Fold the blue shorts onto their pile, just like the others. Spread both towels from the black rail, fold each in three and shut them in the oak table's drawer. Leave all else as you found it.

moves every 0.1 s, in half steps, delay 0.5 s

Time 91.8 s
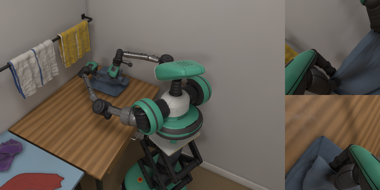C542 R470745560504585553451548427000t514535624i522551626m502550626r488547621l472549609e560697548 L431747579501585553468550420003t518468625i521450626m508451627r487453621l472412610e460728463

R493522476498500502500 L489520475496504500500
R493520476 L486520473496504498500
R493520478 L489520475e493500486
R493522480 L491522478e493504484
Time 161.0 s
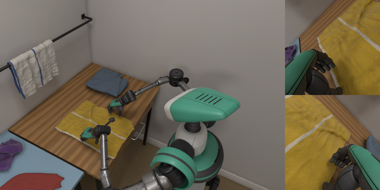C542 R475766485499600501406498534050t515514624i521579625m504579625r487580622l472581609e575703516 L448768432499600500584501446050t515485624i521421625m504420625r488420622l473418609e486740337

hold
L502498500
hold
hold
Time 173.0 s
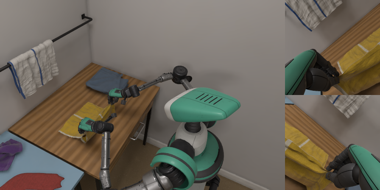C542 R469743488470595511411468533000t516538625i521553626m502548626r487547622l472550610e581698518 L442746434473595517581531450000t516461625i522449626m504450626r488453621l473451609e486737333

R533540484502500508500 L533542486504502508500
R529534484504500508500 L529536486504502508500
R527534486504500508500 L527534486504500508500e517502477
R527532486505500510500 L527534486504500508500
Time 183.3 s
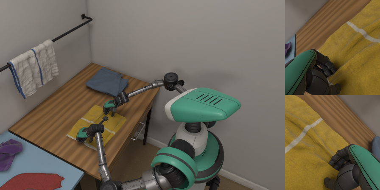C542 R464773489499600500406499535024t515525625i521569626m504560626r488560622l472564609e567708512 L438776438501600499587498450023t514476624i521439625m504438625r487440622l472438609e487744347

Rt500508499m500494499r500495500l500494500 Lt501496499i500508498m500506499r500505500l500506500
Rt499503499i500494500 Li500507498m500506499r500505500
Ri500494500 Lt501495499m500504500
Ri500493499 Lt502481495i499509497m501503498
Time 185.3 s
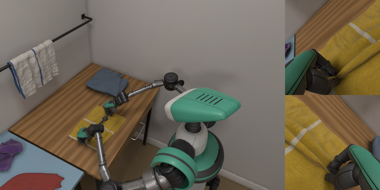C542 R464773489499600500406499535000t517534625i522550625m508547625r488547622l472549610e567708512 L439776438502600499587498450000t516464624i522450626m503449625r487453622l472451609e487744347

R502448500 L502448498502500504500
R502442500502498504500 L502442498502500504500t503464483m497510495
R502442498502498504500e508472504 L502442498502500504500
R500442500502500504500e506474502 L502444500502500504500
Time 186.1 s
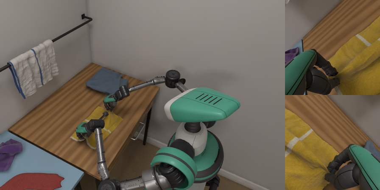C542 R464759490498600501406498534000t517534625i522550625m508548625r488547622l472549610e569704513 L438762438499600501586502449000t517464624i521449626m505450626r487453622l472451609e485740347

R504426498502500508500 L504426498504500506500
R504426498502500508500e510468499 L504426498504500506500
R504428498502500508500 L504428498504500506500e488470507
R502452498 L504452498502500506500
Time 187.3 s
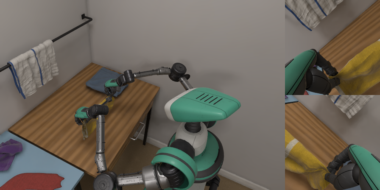C542 R466725489488599504407487534000t517534625i522550625m508548625r488547622l472549610e574690514 L440728437488599507586513450000t517464625i522450626m508450626r487453622l472451609e480728350

hold
hold
hold
hold
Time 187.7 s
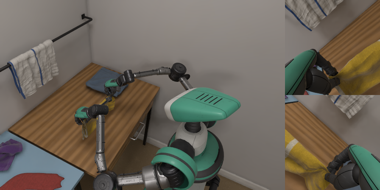C542 R466725489488599504407487534000t517534625i522550625m508548625r488547622l472549610e574690514 L440728437488599507586513450000t517464625i522450626m508450626r487453622l472451609e480728350

hold
hold
hold
hold
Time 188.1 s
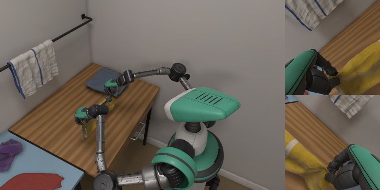C542 R466725489488599504407487534000t517534625i522550625m508548625r488547622l472549610e574690514 L440728437488599507586513450000t517464625i522450626m508450626r487453622l472451609e480728350

hold
hold
hold
hold
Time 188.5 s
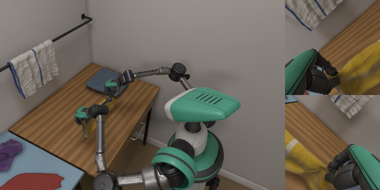C542 R466725489488599504407487534000t517534625i522550625m508548625r488547622l472549610e574690514 L440728437488599507586513450000t517464625i522450626m508450626r487453622l472451609e480728350

hold
hold
R515500517500502500500 L515500517
R530500534 L530500534500502500500
R538500544500502502500 L539500546
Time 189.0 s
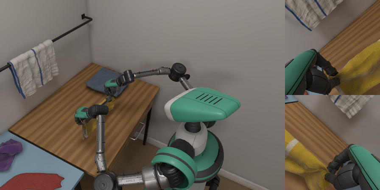C542 R466725489488599504407487534000t517534625i522550625m508548625r488547622l472549610e574690514 L440728437488599507586513450000t517464625i522450626m508450626r487453622l472451609e480728350

R539500546500502502500 L539500546500502500500
R537502554500502500500 L535500554
R535502562500502498500 L536502564500502500500
R536502568 L536502570500504500500
R538502572500502500500 L536500572
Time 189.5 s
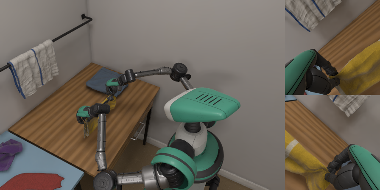C542 R468726493488599505407487535000t517534625i522550625m508548625r488547622l472549610e578691515 L442729440489599507585513450000t517464625i522450626m508450626r487453622l472451609e480728353

R538500570e549506509 L536500572
R538500568500502500500e544504506 L536500570502502502500e511484555
R536500568500504500500e542510506 L536500570
R536502568e538510504 L536500568500502500500
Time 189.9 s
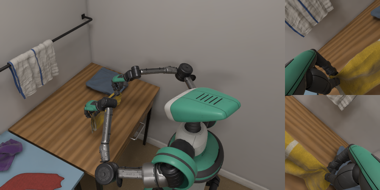C542 R476726504487599505408486536000t517534625i522550625m508548625r488547622l472549610e587693519 L450729452489599507585513449000t517464625i522450626m508450626r487453622l472451609e480728363

R536502570e536506502 L536502570500502500500
R536500570500502500500 L536500570
R538502568 L536502570502502500500
R538502568500502500500 L534502570500504500500
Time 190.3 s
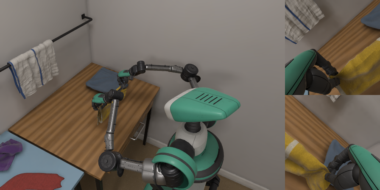C542 R484726520487599505408486537000t517534625i522550625m508548625r488547622l472549610e597695521 L458729468489599507584513447000t517464625i522450626m508450626r487453622l472451609e482726376

R536500570 L536500570e527466553
R536502568500502500500 L536500568e524454545
R531504558500502502500 L529504560502502502500e522454537
R527506549 L525506551e524464531
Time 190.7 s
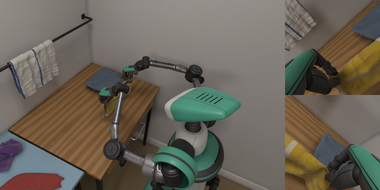C542 R491726535487599506409486539000t517534625i522550625m508548625r488547622l472549610e605697522 L466729483489599507583513446000t517464625i522450626m508450626r487453622l472451609e487722389

R524510543502502502500 L522508545504500502500e526472529
R522512541502504502500 L520510541e527476527
R521518525502502504500 L519516525504500504500e511484509
R518526505 L518524505e494494494
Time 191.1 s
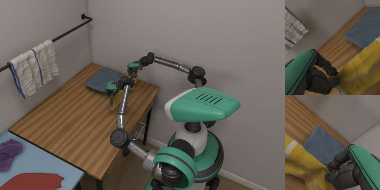C542 R499727551487599506410486540000t517534625i522550625m508548625r488547622l472549610e610699522 L473730498489599507582513445000t517464625i522450626m508450626r487453622l472451609e494715401

R518528493502500504500 L518528493502500504500e487498489
R518526491502500504500 L518526493504500504500e487496487
R525532489502500506500 L526530491504500504500e485496487
R531536486502500506500 L531534486502500504500e485496485
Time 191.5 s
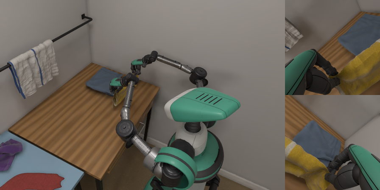C542 R504729561486599507411484542000t517534625i522550625m508548625r488547622l472549610e613701522 L478732509488599508582515444000t517464625i522450626m508450626r487453622l472451609e500708407

R533536484502500506500 L533538484502500506500e487504487
R533534482502500506500 L531536484504500506500
R535540482502500506500 L535540482504500504500
R537542482502500506500 L537540482502500506500
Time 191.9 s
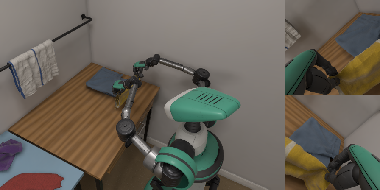C542 R508735561483598508411481542000t517534625i522550625m508548625r488547622l472549610e619703521 L482738509485598511581519445000t517464625i522450626m508450626r487453622l472451609e498706406

R537542482502500506500 L537544482502500506500
R537542482502500506500 L537544482504500506500
R537542484504500508500 L535542482504500506500
R535542484504500508500 L535540484504500508500e506540498
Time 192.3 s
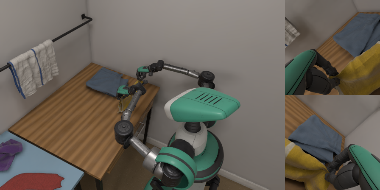C542 R515743558478597510412476541000t517534625i522550625m508548626r488547622l472549610e628705518 L489746506481597513580524445000t517464625i522450626m508450626r487453622l472451609e495708403

R533540484504500508500 L533540484504500508500e508554498
R531538484504500508500 L533540484504500508500e510554495
R527534484502500508500 L527536486504500506500e512550495
R523526487502500508500 L526528491504500506500e514546495
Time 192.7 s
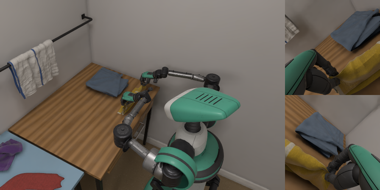C542 R522752555474596512413471541000t517534625i522550625m508548626r488547622l472549610e638707514 L496755503477596516579529446000t517464625i522450626m508450626r487453622l472451609e494713402

R524526491502502506500 L523526489502500506500e514546495
R522524491502502506500 L523524489502500506500e514544493
R523520489502500506500 L523520489504500506500e512532495
R525514487502500504500 L523516489e512526495
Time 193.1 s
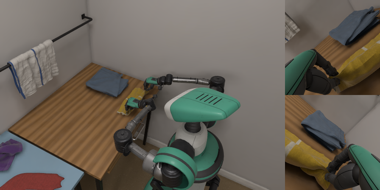C542 R529761552468594515415465540000t517534624i522550625m508548626r488547622l472549610e646708510 L503764499471594520578535447000t517464625i522450626m508450626r487453622l472451609e496722401

R516506491 L516508491502500502500e508518498
hold
R500502498 L500500500
hold
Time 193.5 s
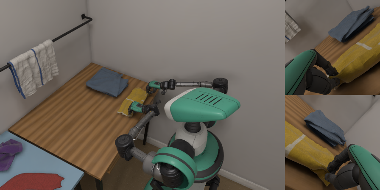C542 R534767549464592517417460539000t517534624i522550625m508548626r488547622l472549610e650708507 L508770497467592522576539448000t517464625i522450626m508450626r487453622l472451609e499732400

hold
R500498500
hold
hold
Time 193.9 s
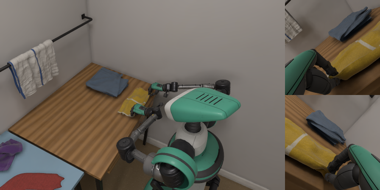C542 R537769548462591518418458539000t517534624i522550625m508548626r488547622l472549610e653709504 L512772495466591524575542449000t517464625i522450626m508450626r487453622l472451609e500736399

R500498502
hold
hold
R500498500502500502500
hold
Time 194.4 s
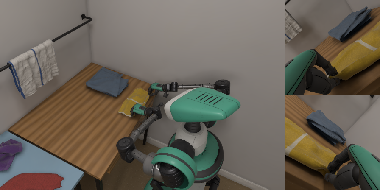C542 R537769548462591518418458539000t517534624i522550625m508548626r488547622l472549610e653709504 L512772495466591524575542449000t517464625i522450626m508450626r487453622l472451609e500736399

R502500498t502531486i498485493m497492495r499502500l499503500 Lt502468485i497518492m497509495r500497500l500497500
R504498496t500513495i499503500m497505499r499511501l498512501 L502498498t500487494i499501498m496496499r499489501l498487502
R506498496t499490500i501518501m498523502r498528502l499524501 L506498496500500502500t498510500i499482501m497482500r499472502l499475501
R508498496t499481501i502522501m499528500r499528501l501524500 L506498496t498520500i500475500m499476501r499475500l501475500
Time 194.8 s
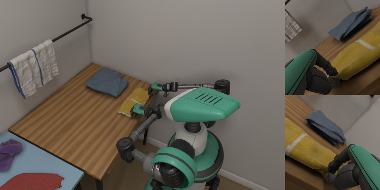C542 R537769548462591518418458539000t517534624i522550625m508548626r488547622l472549610e653709504 L512772495466591524575542449000t517464625i522450626m508450626r487453622l472451609e500736399

R508494496t499477501i501517499m499522499r501517499l501514499 L506496498t498523500i499479499m499482499r501483499
R506490496500498498500t499488500i501512499m499510499r502506498l502508499 L506492498t499512500i499488499m499489499r501493498l502492498
R506490498m500502500l501505499 L506490496498500498500t500503500
R506490498500500498500i500503500 L506490496
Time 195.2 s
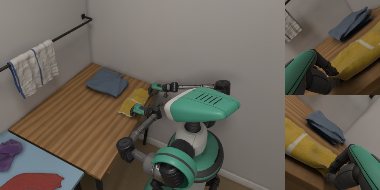C542 R538769548461590518418457539000t516536624i518552625m505550625r487551622l471553610e654709504 L512772495466591524575542449001t517464624i522449626m506448626r487449622l471447610e500736399

R504484498498500496500 L504484498498500496500
R502474498495500490500e502484500 L502474500496500492500
R500468500493500488500 L500468500491500488500
R500466500493500486500 L500466500491500488500e496480508
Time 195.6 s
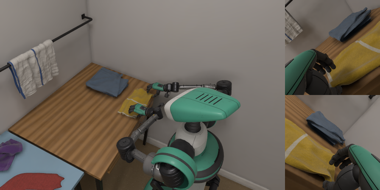C542 R539768547462591518418458538044t515517624i521574625m504578625r487577622l472577610e655708503 L513771495465591524575542449045t515484624i521424625m504425625r487423622l472422610e500736399

R496464498493500486500 L496464500491500488500e488468509
R488454497493500488500 L490454501493500488500e482454507
R482448497493500488500 L484448499493500488500e480446503
R482446497493500486500 L482446497491500488500e482444501
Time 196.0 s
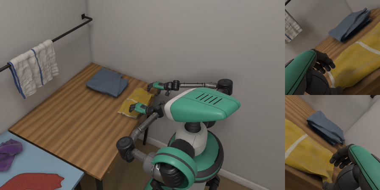C542 R540764546465592517416461539046t515516624i521577625m504577626r488578622l472580609e655706502 L514767494468592522576538448046t515484624i520423625m504422625r487422622l473420609e500735399

R486458497495498490500 L486458497493500490500e488458501
R492480498 L494478498e496480500
hold
hold
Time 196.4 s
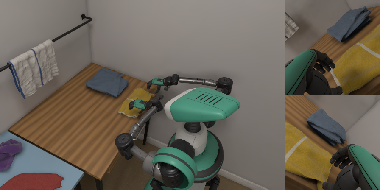C542 R540756546474596513413471541046t515516624i521577625m504577626r488578622l472580609e654704504 L513759494476596516579528446046t515484624i520423625m504422625r487422622l473420609e498728401

hold
hold
hold
hold
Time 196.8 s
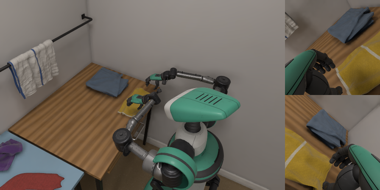C542 R537748545481598509411478541046t515516624i521577625m504577626r488578622l472580609e650704507 L511751493483598512581521445046t515484624i520423625m504422625r487422622l473420609e495720401

R502500498
hold
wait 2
B502500500
B507500502
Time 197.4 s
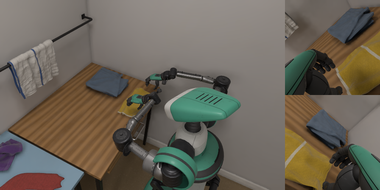C542 R537748546480598509411478541046t515516624i521577625m504577626r488578622l472580609e650704507 L511751493483598512581521445046t515484624i520423625m504422625r487422622l473420609e495720401

B514501504
B521502506
B528503508
B533503510
R496500500 B536503511
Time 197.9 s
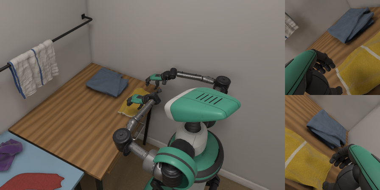C542 R537748545480598509411478541046t515516624i521577625m504577626r488578622l472580609e650704507 L511751493482598512581521445046t515484624i520423625m504422625r487422622l473420609e495720401

B538503511
B539503511
B538503511
B535503511
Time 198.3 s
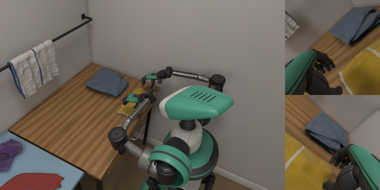C542 R527748548480598509411478539046t515516624i521577625m504577626r488578622l472580609e641704511 L502751496482598511582521446046t515484624i520423625m504422625r487422622l473420609e487720403

B531502509
B526502507
B520502506
B513501504
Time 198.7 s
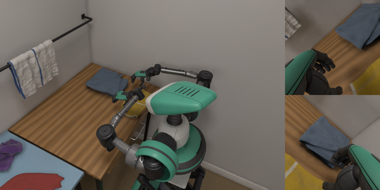C542 R507748553480598508409478537046t515516624i521577625m504577626r488578622l472580609e622704520 L483751500482598511583521449046t515484624i520423625m504422625r487422622l473420609e472720406

B506500502
hold
hold
hold
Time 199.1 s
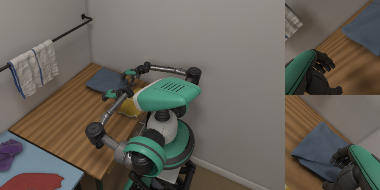C542 R489748557480598508408478534046t515516624i521577625m504577626r488578622l472580609e606704527 L468751503482598510585521451046t515484624i520423625m504422625r487422622l473420609e460720409

hold
hold
R481488487490506509500 L473488475512494497500e472482465
R462476472481512515500 L449476449524488495500e452484429
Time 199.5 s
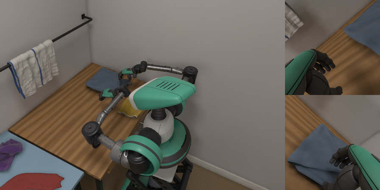C542 R485748557480598508408478533046t515516624i521577625m504577626r488578622l472580609e602704528 L464751503482598510585521452046t515484624i520423625m504422625r487422622l473420609e456720410

R452470465479516517500 L436472435530486494500e453502412
R452472465479516519500 L436472437530486494500e463512410
R454474466477516519500 L437474439530486494500e473524411
R454474466477516519500 L439474441530486494500e479528411
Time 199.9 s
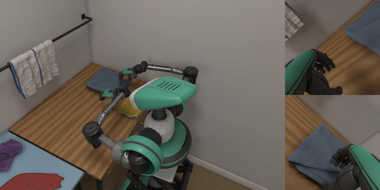C542 R485748557480598508408478533046t515516624i521577625m504577626r488578622l472580609e602704528 L464751503482598510585521452046t515484624i520423625m504422625r487422622l473420609e456720410

R454474466477516519500 L439476439528486494500
R454474466479514519500 L439474439528486494500
R454472466479514519500 L439474441530486494500
R454474466477516519500 L439476441530486494500e501510416
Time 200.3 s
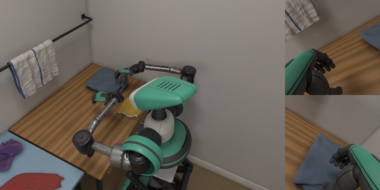C542 R476743550468595495415473546046t515516624i521577625m504577626r488578622l472580609e598705530 L452746492484595528590526465046t515484624i520423625m504422625r487422622l473420609e447719393

R454474466477516519500 L439476441528486494500e506506418
R452478469477516519500 L439478443528486494500e512506423
R442486473479516519500 L436486459530484494500e513508441
R431496478479516519500 L431496476530484494500
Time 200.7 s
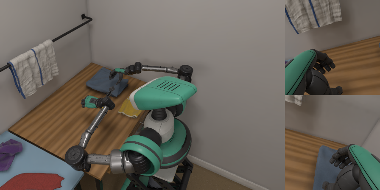C542 R466737542454587483424472559046t515516624i521577625m504577626r488578622l472580609e593705533 L438740480484587546594528480046t515484624i520423625m504422625r487422622l473420609e443724373

R423500480477516519500 L427500486530486494500
R423500480477516521500 L427500488530486494500
R425500480477516521500 L429500486530486494500
R425500480477516519500 L429500486530486494500
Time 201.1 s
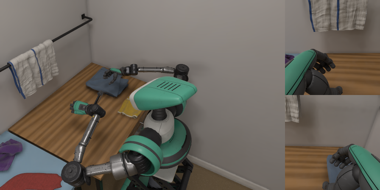C542 R455731534440576474435474571046t515516624i521577625m504577626r488578622l472580609e586706536 L425734468481576562596526497046t515484624i520423625m504422625r487422622l473420609e445726355

R423500478477516519500 L429500486530486494500
R423500478479516519500 L429500488528486494500e506514500
R425502478479516519500 L429500488528486494500e504512506
R425500478477516521500 L431500488530484494500e505516510
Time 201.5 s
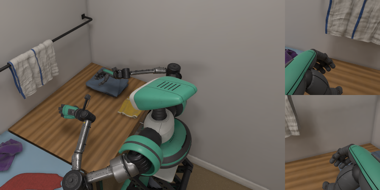C542 R439730529428562469447479582046t515516624i521577625m504577626r488578622l472580609e572708540 L409733465477562575597521513046t515484624i520423625m504422625r487422622l473420609e447729349

R425500476477516521500 L431502488530484494500e505520514
R425500478479514517500 L431500490528486496500e503518520
R429500490489510511500e432534470 L434500502518492497500e496508530
R438502503496504504500 L439498515e490496539
